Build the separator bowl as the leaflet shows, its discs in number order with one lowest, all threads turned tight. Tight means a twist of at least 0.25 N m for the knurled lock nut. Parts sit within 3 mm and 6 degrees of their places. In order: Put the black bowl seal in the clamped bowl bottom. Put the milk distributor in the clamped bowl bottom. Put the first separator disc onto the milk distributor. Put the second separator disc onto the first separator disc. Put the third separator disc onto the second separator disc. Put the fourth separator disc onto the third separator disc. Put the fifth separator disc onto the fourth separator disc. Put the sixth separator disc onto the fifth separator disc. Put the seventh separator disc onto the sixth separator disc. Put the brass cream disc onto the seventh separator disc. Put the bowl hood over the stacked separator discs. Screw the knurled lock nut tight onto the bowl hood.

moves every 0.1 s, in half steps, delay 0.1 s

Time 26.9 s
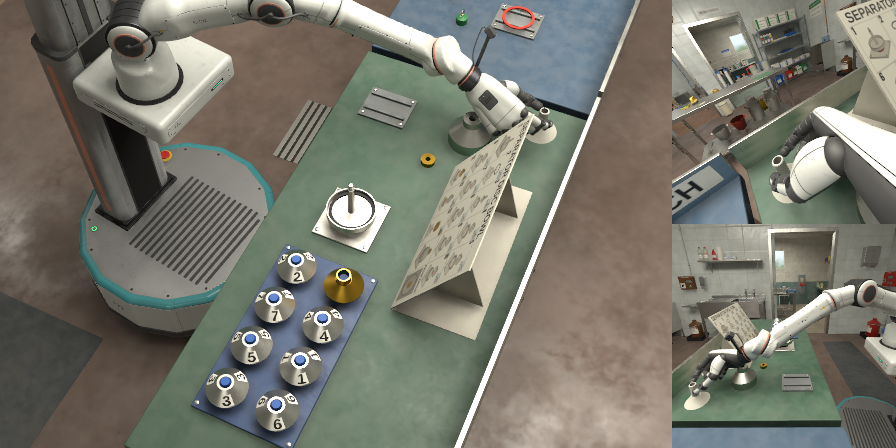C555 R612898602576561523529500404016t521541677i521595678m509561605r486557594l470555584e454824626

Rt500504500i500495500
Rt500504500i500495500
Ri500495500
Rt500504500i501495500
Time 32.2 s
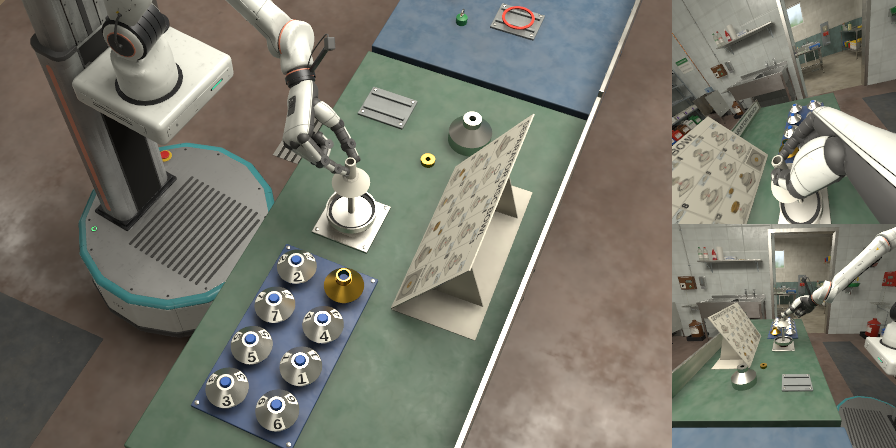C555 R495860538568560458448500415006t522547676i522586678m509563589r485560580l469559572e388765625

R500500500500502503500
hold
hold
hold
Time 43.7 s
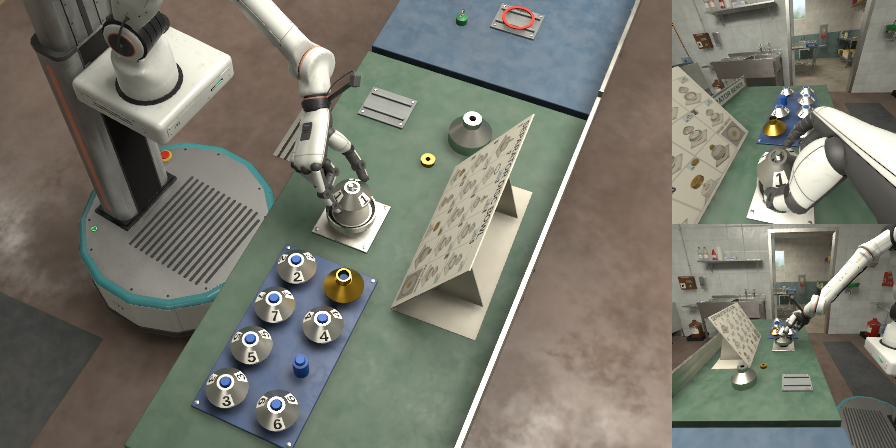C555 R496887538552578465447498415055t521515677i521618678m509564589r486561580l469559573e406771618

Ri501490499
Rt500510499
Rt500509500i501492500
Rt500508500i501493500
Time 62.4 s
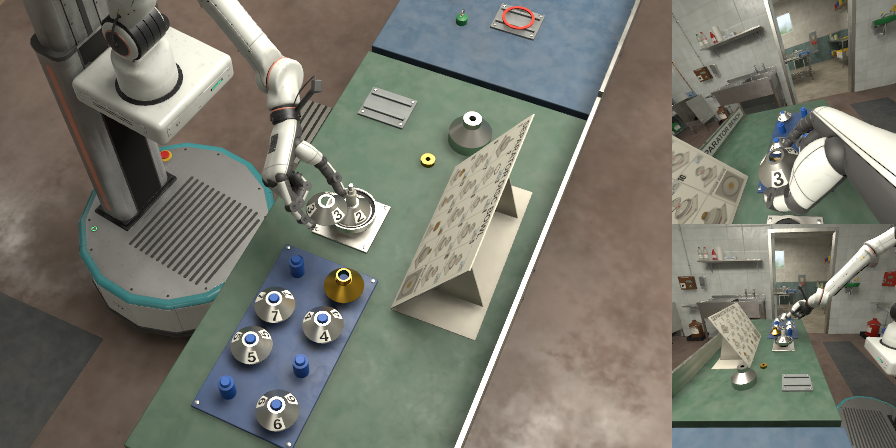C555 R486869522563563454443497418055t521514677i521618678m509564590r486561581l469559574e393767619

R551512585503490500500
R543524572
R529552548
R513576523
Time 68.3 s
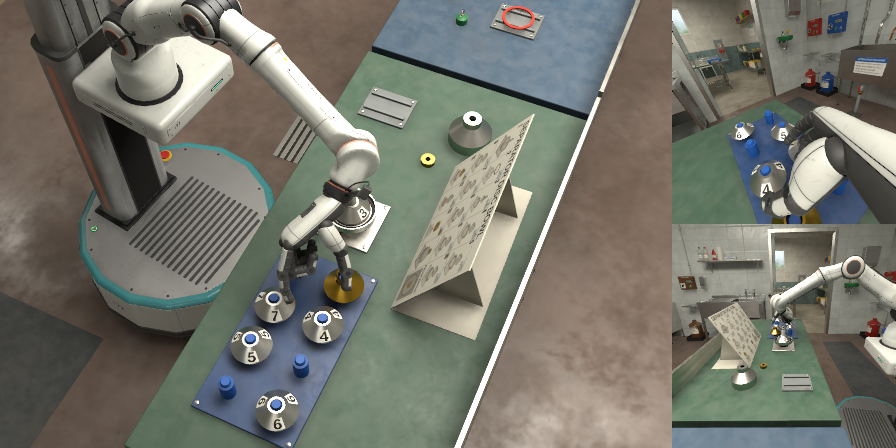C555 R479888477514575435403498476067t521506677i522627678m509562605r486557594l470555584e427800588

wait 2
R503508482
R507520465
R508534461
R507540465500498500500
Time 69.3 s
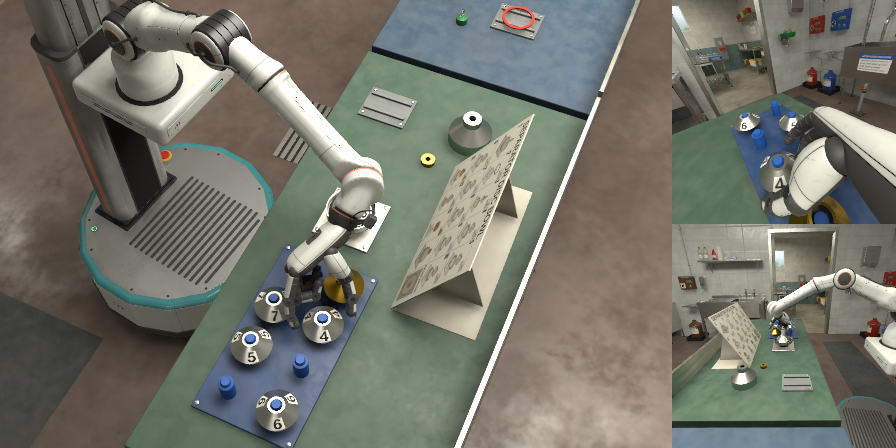C555 R482902468514576436403498476067t521506677i522627678m509562605r486557594l470555584e432814581

R499514502
R498504503500500500500
hold
hold
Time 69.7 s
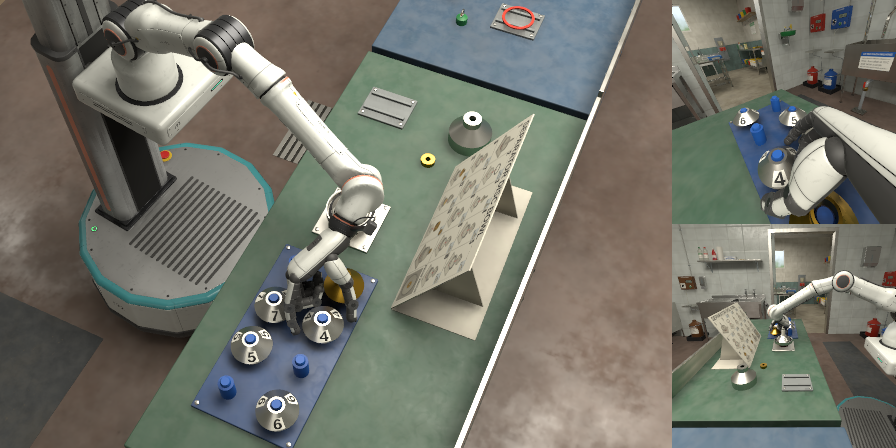C555 R481904468514575436403498476067t521506677i522627678m509562605r486557594l470555584e432814580

Rt500502500i500497500
Rt500508500i500495500
Rt500505500i500495500
Rt500504500i500495500
Rt500504500i500495500
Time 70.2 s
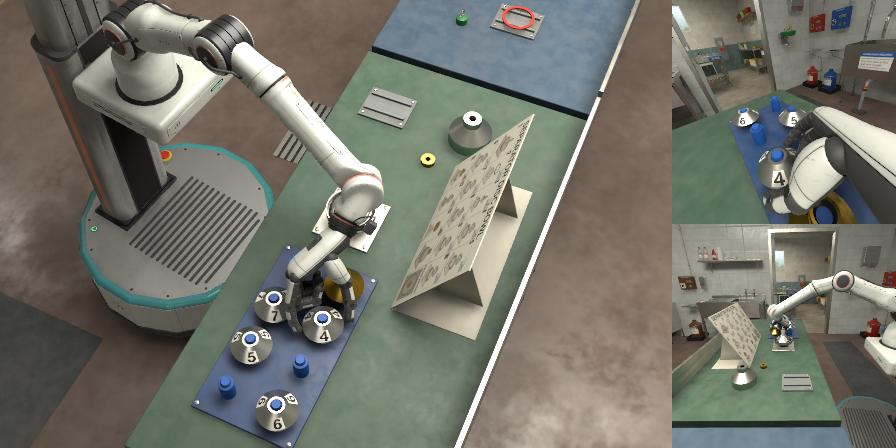C555 R481904468514575436403498476059t522511677i522621678m509562605r486557594l470555584e432814580

hold
Rt500501500
Rt500503500i500495500m500500498r500500499l500500499
Rt500507500i500491500m500499495r500500496l501500496
Rt500509500i500490500
Rt500511500i500490500m500500495r500500496l501501496
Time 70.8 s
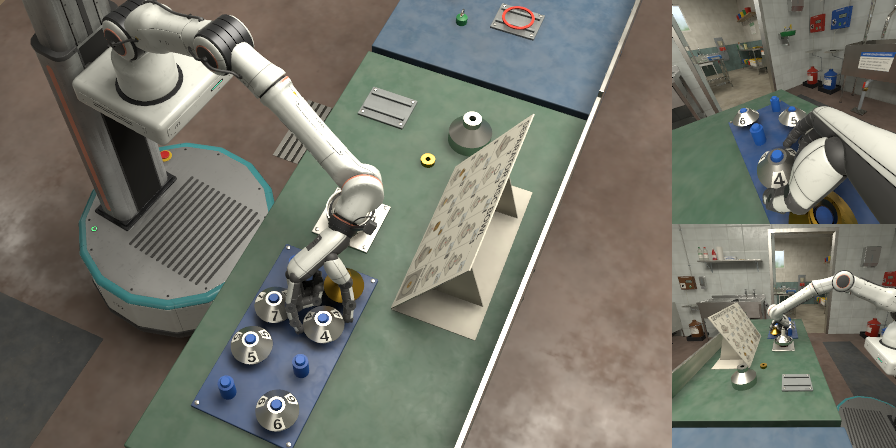C555 R481904468514575436403498476055t521513677i521617678m509561602r486557591l470555582e432814580

Rm500500495r500500496l501501496
Ri501490499r500501496
Rm500500496r500501496l500501497
Rm500500496r500501496l500501497
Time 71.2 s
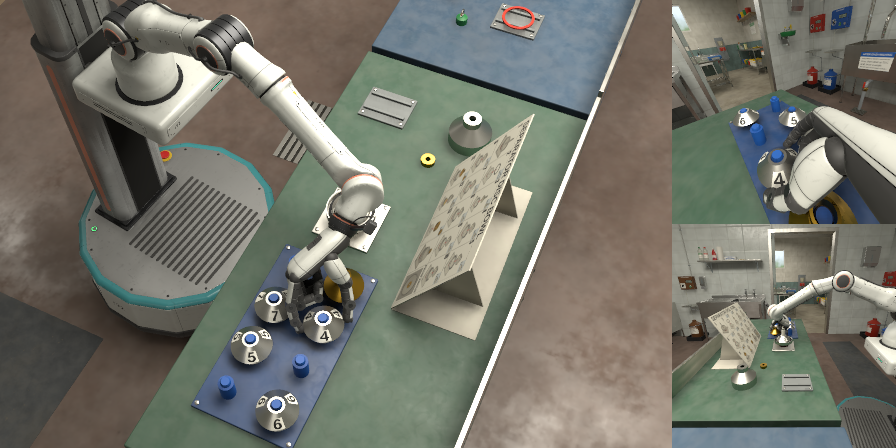C555 R482904468514575436403498476054t521514677i521617678m509561596r486557586l470557578e432814580

R499494502
R499468502m500501496r500501496l500501497
R499436502
R498408509500496500500
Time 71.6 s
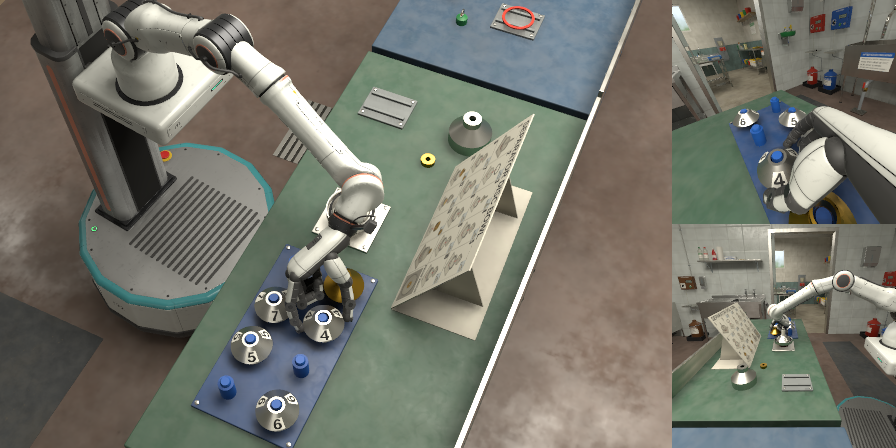C555 R482900468514575436403498476054t521514677i521617678m509562591r486558582l469558574e431811581

R500396520500490500500t501509499i501491500m500502498r499502499l500501499
R504400541500482500500r499502499
R507416559500474500500r499502499
R512436580500466500500t500508500i500492500
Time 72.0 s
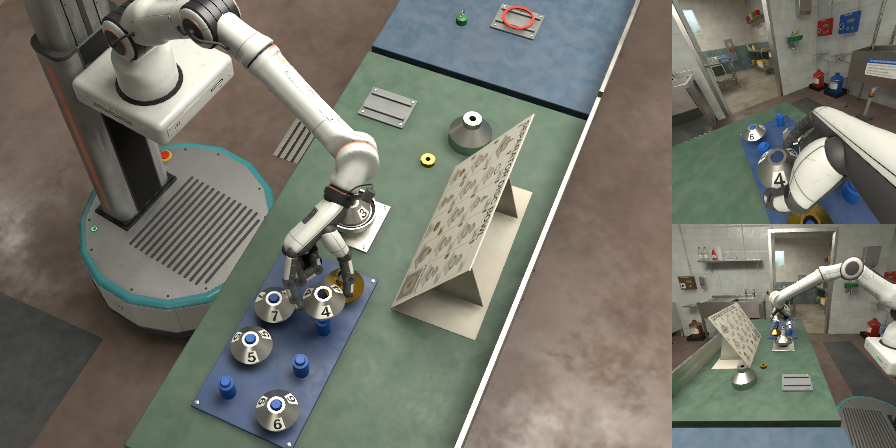C555 R483879474521575438406498465055t521514676i522617678m509564589r486560580l469559573e422793591

R514458597500464500500t500506500i500494500m500500501
R516476606502464501500t501505500m500499502r500500501l501499501
R516490606502464501500m500499503r500500502l501499502
R518498608500462500500t501507500
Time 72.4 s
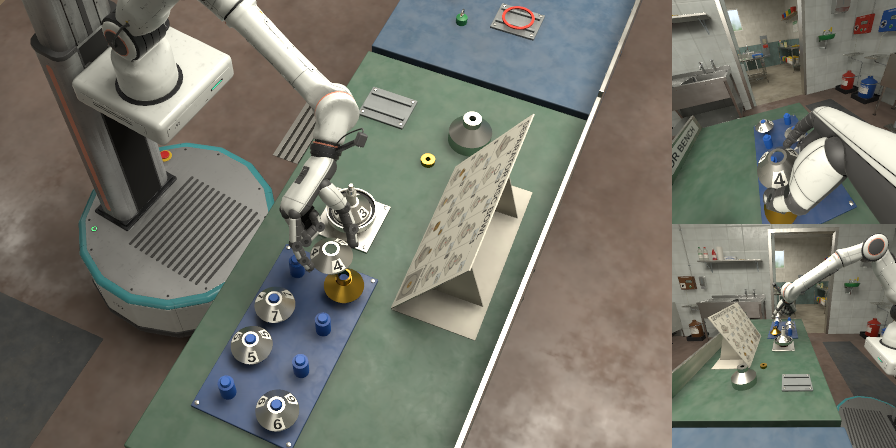C555 R487871495537575446419498441055t521514676i521618678m509563590r486560580l469559573e410777606

R518500608500462500500i500493500
R518500608502464501500m500500499r500500499l500500499
R518500605503466500500t500507500
R517504602503474500500i501492500m500501499
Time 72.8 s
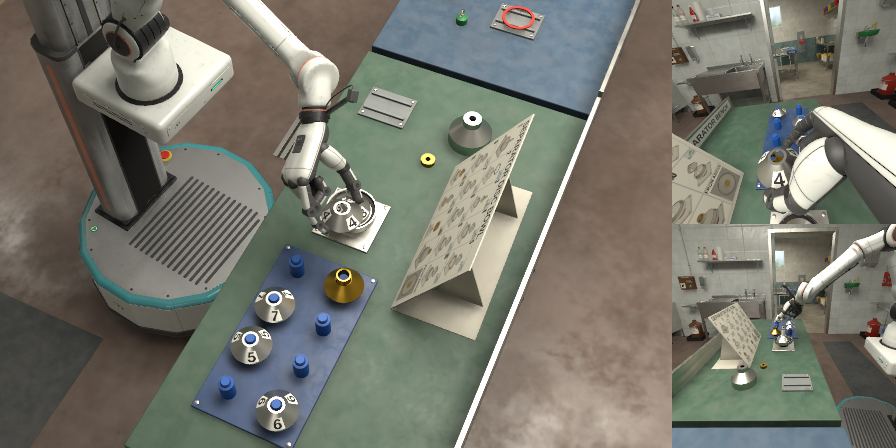C555 R492871520551575458438497421055t522514677i521618678m509563591r486560581l469558574e400769617

R516512593503486500500
R513540565502494501500t500508500m500501499r500501499l501501499
R507566531t500509500
R504570508m500500499r499501499
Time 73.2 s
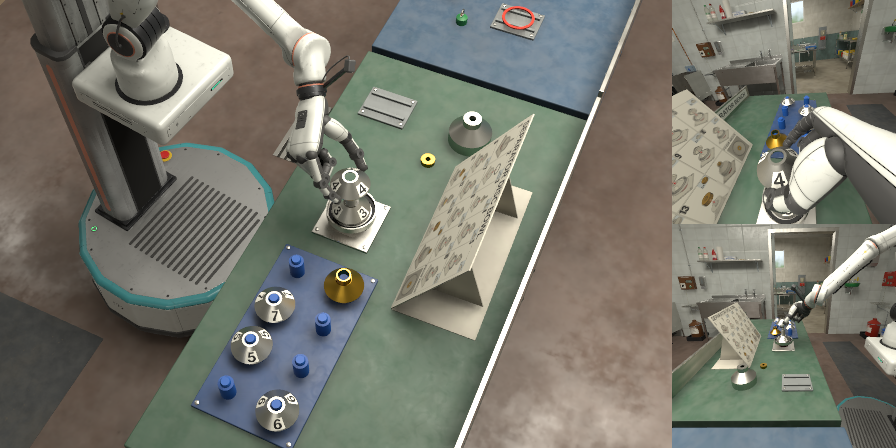C555 R495877537554575463446497416056t521514677i521617678m509564590r486560580l469559573e401769620

R499556502i501491500m500500499
R497532500
R497508500501500498500t501509499r500501499
Rt501510499i501490499
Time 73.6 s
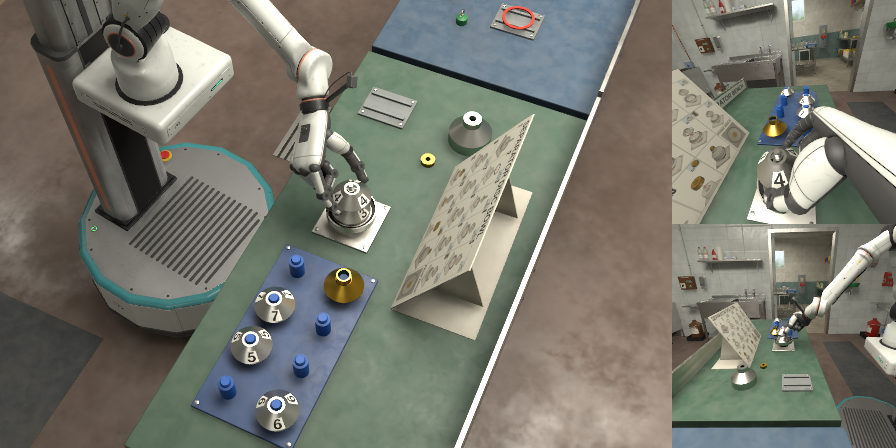C555 R496888538554575463447497415056t521514677i522617678m509564589r485561580l469559572e406771618

hold
Ri500491499
R498498499t501507500i500493499
R497498498t501505500i500495500m500500501r500500501l500500501
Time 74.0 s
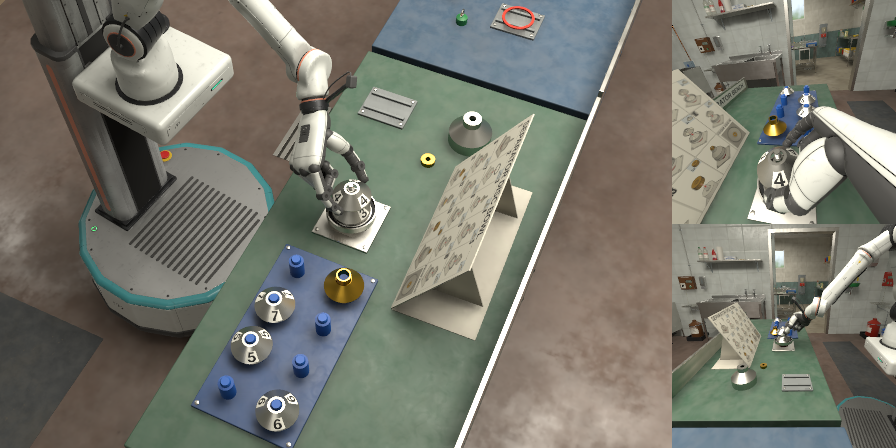C555 R496887538555575464447498416055t521514676i521617678m509564589r486561580l469559572e405771618

R497500498t500504500i500496500m500499503r500499502l501499502
Rt500503500i500497500m500499505r500498504l501498503
Rm500499505r500498504l501498504
Rt500504500i500495500m500499504r500499504
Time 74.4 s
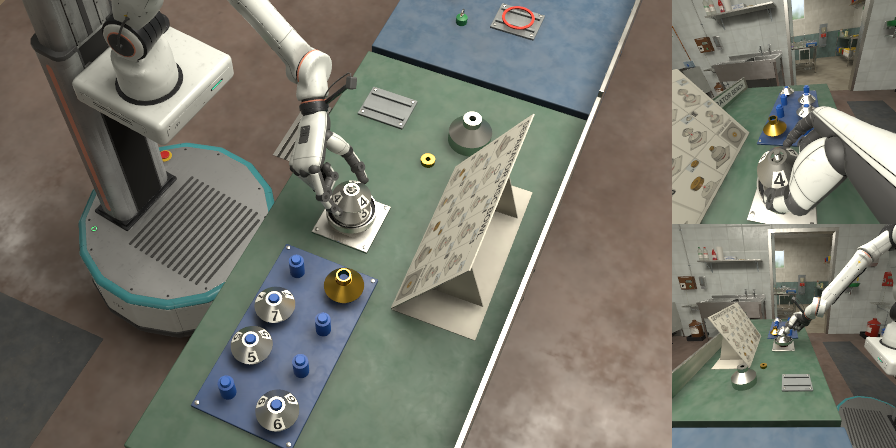C555 R495888537555575464447498416056t521513676i521618678m509563594r486559584l469557576e406771618

Rt500506500i500494500r500500501
R497506500m500500499r500500499l501500500
R497522500498500499500t500507500i501493500l501501499
R497534500t500506500i501494500r500500498
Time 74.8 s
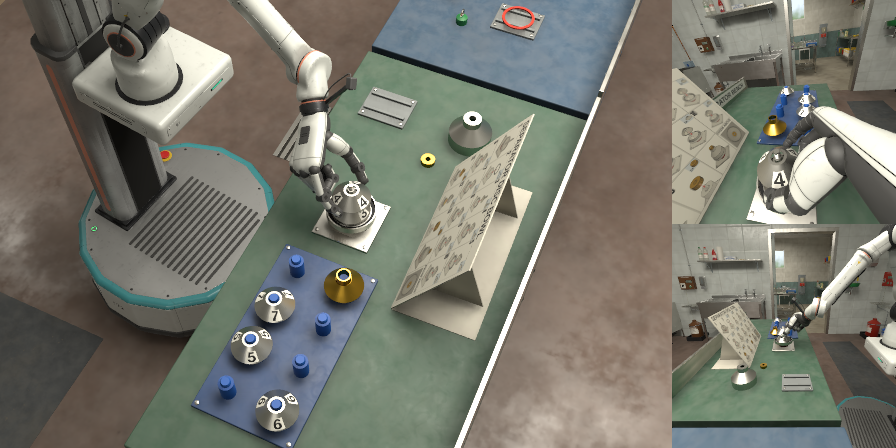C555 R495890537555575463447498416055t521514676i521618678m509563595r486559584l470557577e407772618

R496532502
R496524502
Rr500500501
hold
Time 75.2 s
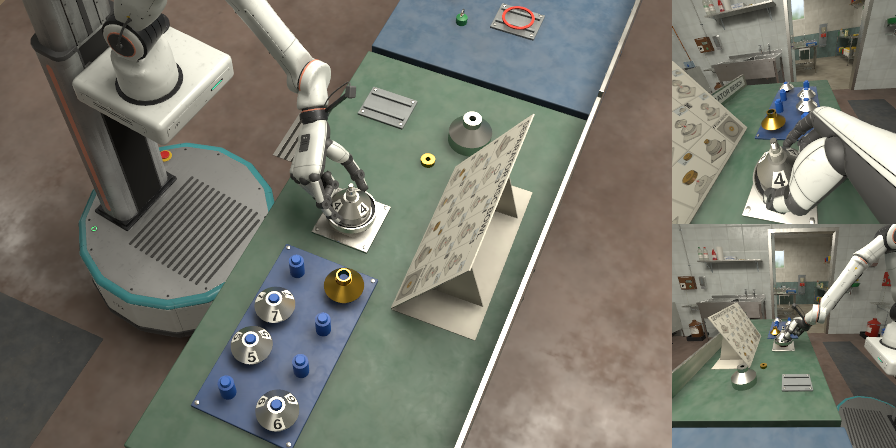C555 R495895537555575463447497415055t521514676i521618678m509563594r486559584l470558576e410774616

Rm500500501
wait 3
R497498500
hold
hold
Rt500503500i500497500
R497496500t500501500i500499500
Rt500499500i500501500
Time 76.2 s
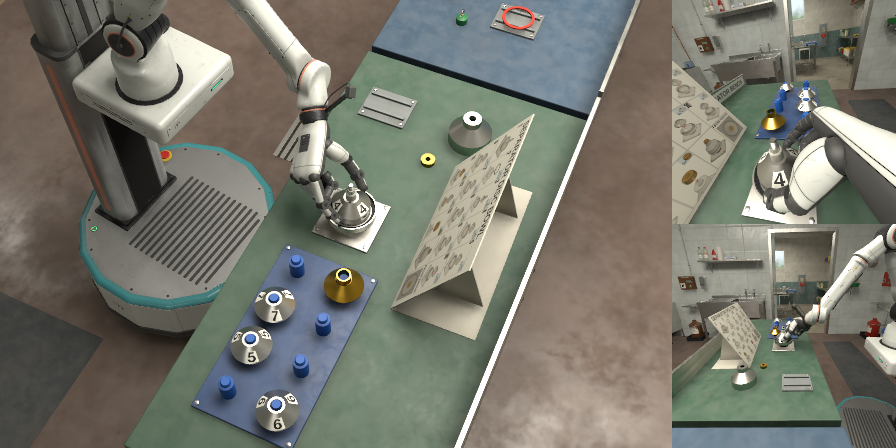C555 R495895537555575463447498415056t521513676i521618678m509563595r486559584l470558576e410774616

R495494504t500498500i500502500
R479484511t500498500i500502500
R459472514t500497500i500503500
R440464499498502499500t500493500i500507500m500499505r500499503l500498503
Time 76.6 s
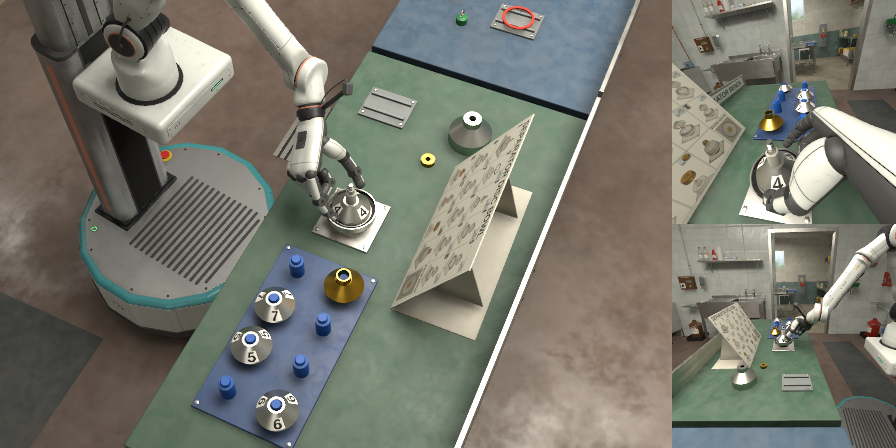C555 R491892539555575463447497415059t521511676i521621678m509563595r486559584l470558576e405771618

R428464475498508499500t500495500m500499507l500498505
R431470449500516497500m500500507l500498506
R436478430498522496500m500500505r500500503l501499505
R444488419498528496500
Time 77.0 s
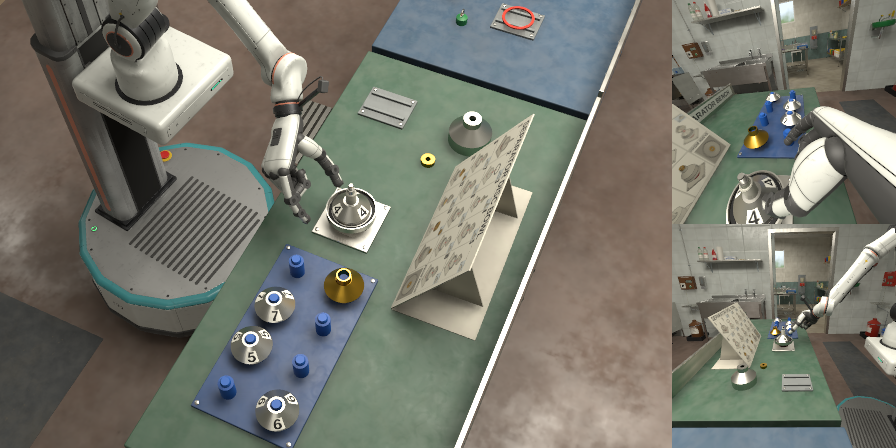C555 R476885529553573457438498421067t521506676i521626678m509562603r486558588l469555582e397768618

R451494416495530496500m500500502r500500503l501500502
R451494414495532496500r499500503
R452494415495530496500
R452496415495530496500r500499502
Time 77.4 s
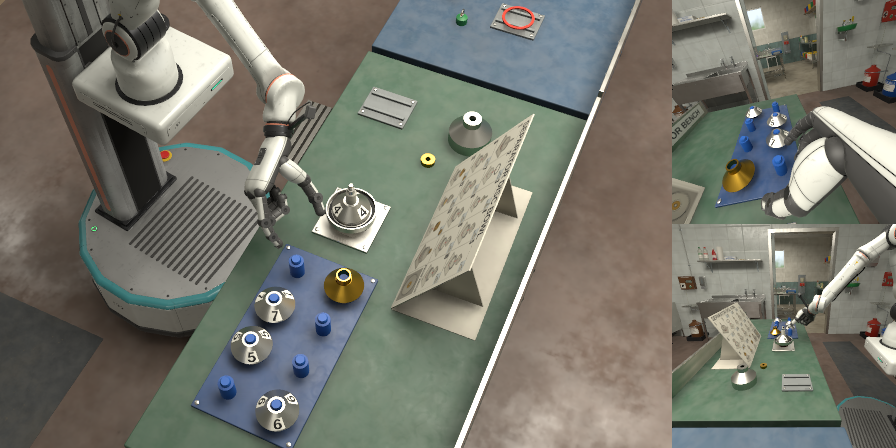C555 R465884510544571445423499436067t521506676i521627678m509562605r486558592l470555584e400770612

R451500414494532498500r500499502
R451502414494532498500
R452504412492532497500
R453510413492530497500
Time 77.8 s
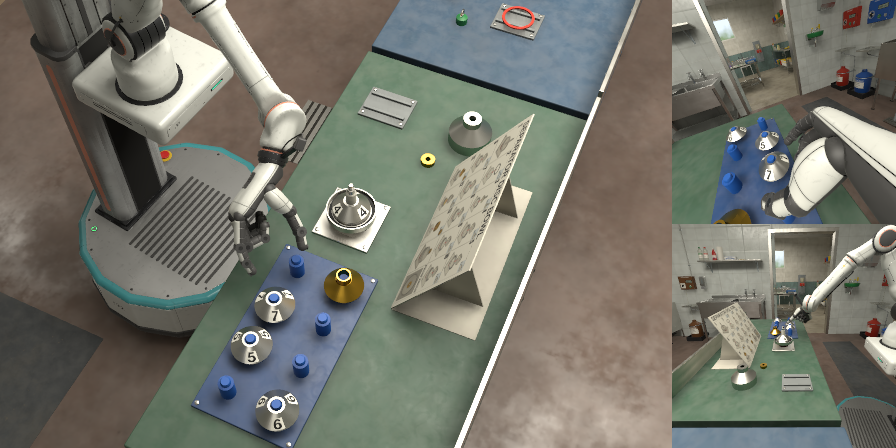C555 R454884491532567433410499456067t521506676i521627678m509562605r486557594l470555585e404775602

R454516416494530498500
R454522416496526499500
R458528424496518499500
R466532443496510499500
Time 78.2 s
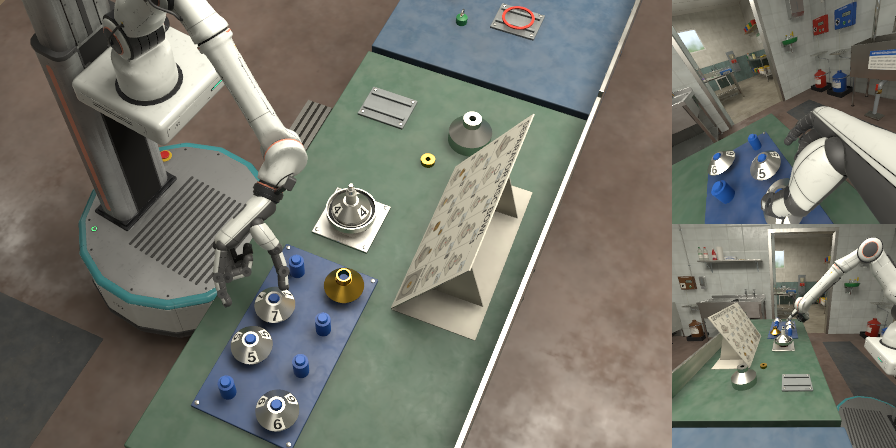C555 R444889472520565427404499472067t521506676i521627678m509562605r486557594l470555585e409784589

R477528464
R488514483498502499500
hold
hold
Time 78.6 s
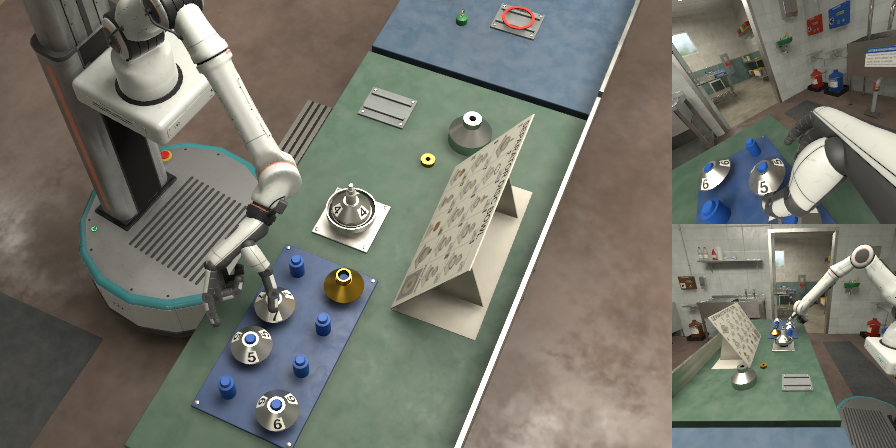C555 R441893467519564426403499474067t521506676i521627678m509562605r486557594l470555585e410787585

hold
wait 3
R502498501
hold
hold
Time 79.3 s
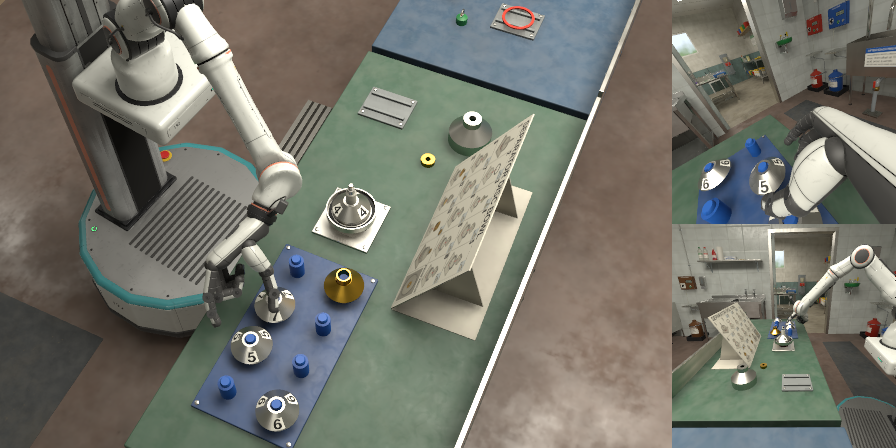C555 R441893467519564426403499475067t521506676i521627678m509562605r486557594l470555585e410787585

hold
R503510482499500502500
R509524462500500503500
R511536453500500503500
R509538456
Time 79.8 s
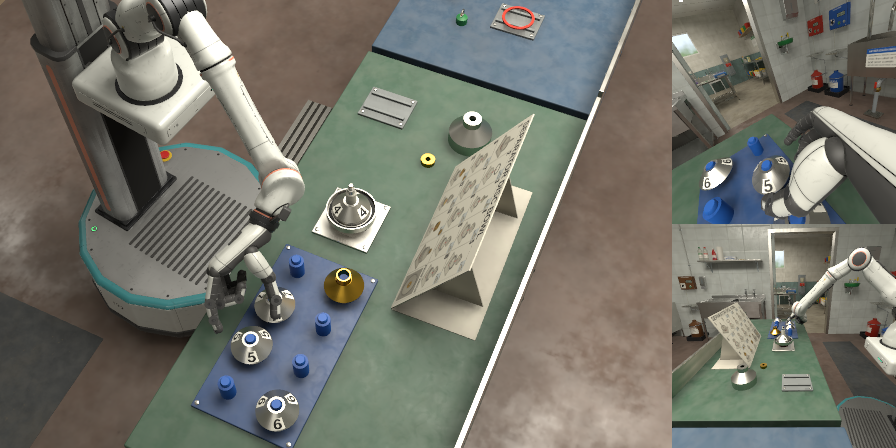C555 R443897461518565426403498475067t521506676i521627678m509562605r486557594l470555585e413794580

R504534472
R500526490
R500512500
hold
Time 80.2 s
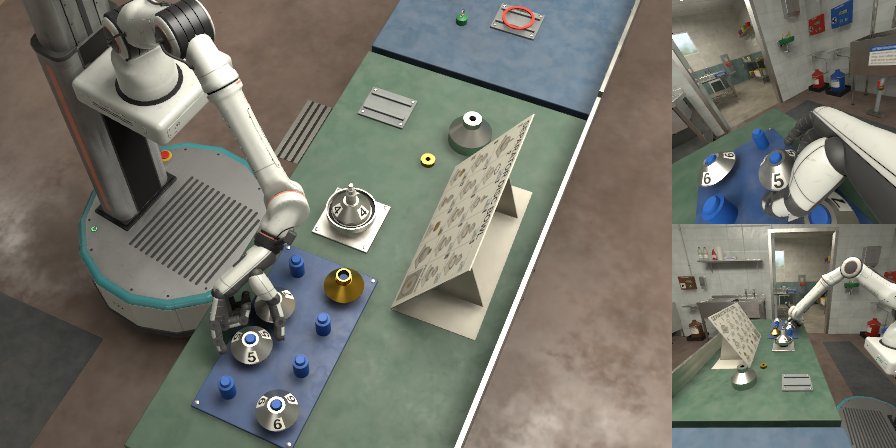C555 R444904456518565426403497475067t521506676i521627678m509562605r486557594l470555585e415799576

hold
hold
R499500502t500506500i500495500
hold
Rt500506500i500495500
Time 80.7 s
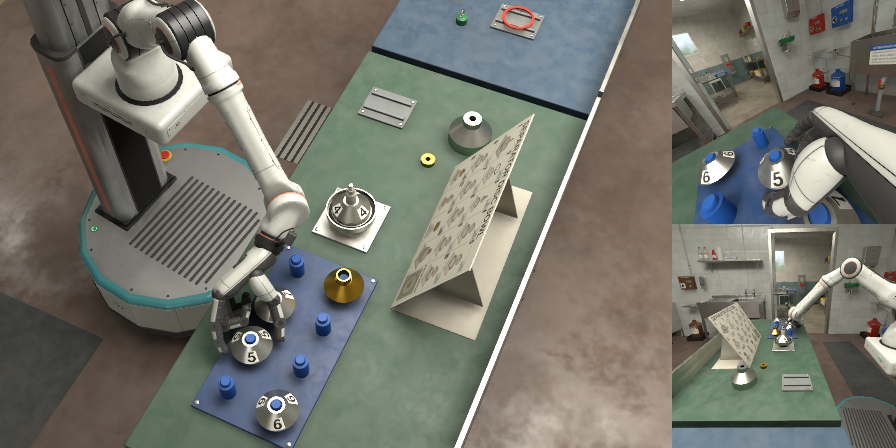C555 R444905456518565426403497475061t521510676i521623678m509562605r486557594l470555585e415799576

Rt500505500i500495500
hold
Rt500502500i500498500
Rt500503500i500497500
Rt500507500i500493500m500500497r500500497l500501498
Rt501511500i501489500m500499495r500500496l501500496
Rt501510500r500500496l501501496
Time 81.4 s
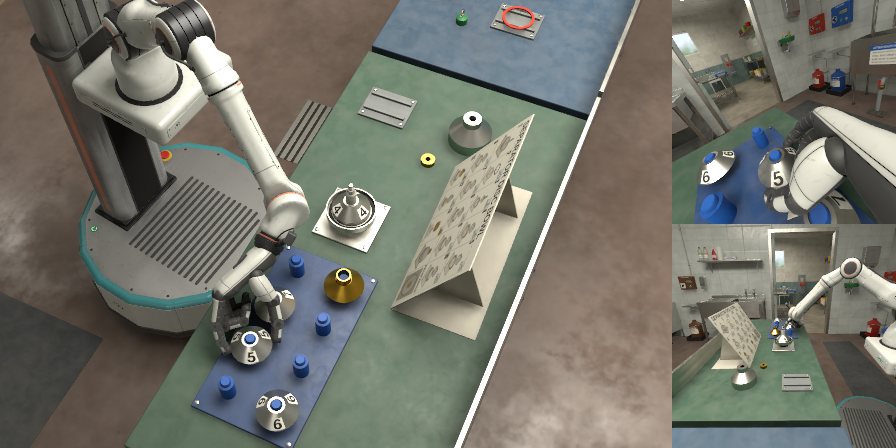C555 R444905456518565426403497475054t521514676i521618678m509562602r486557591l470556583e415799576

Rt501511500i501489500m500500495r500500496l501501496
Rm500500495r500501496l501501496
Rt500510500i500490500r500501496
Rm500500496r500501496l500501497
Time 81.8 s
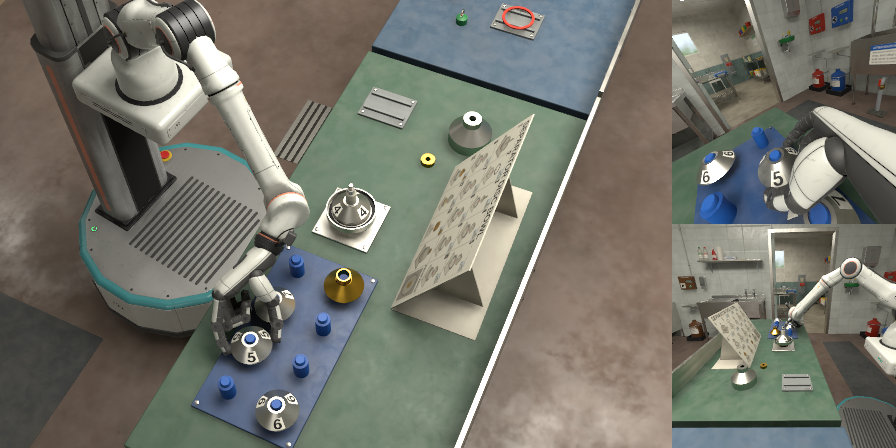C555 R444905456518565426403497475054t521515677i521618678m509561596r486558586l470557578e415799576

Rm500500496r500501496l500501497
R499482502m500500496r500501496l500501497
R499456502t501511499i501489499m500501496r500501497l500501497
R500424503r499502498
